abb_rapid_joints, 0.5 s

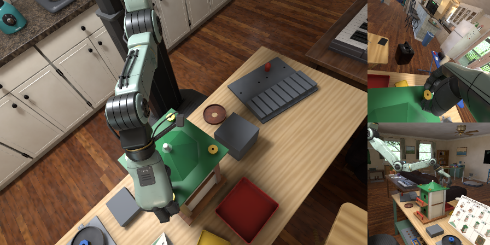R joints 50 38 68 3 -69 -6, 581 -543 341, -1 -1 -100, 72 -70 0, 30, tips 19 32 149, 31 80 150, 8 81 150, -13 48 79. Torso joints 826. Base. Camera 770 -559 915, -43 31 -85, 78 60 -18
MoveAbsJ [49.5,37.9,68.1,2.9,-69.1,-5.6], vmax, fine, tool0;
g_MoveTo 29.6;
Set_thumb [19.1,31.8,148.6];
Set_index [31.2,80.4,149.8];
Set_middle [8.2,80.5,149.8];
Set_ring [-13.4,48.5,78.9];
Set_torso [825.8];
Set_base [0.0,0.0,0.0];

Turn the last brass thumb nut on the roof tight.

MoveAbsJ [55.4,46.4,51.9,27.8,-73.4,-49.4], vmax, fine, tool0;
g_MoveTo 29.2;
Set_thumb [19.3,31.5,148.3];
Set_index [31.2,79.6,149.8];
Set_middle [8.2,80.7,149.7];
Set_ring [-13.4,48.2,79.7];
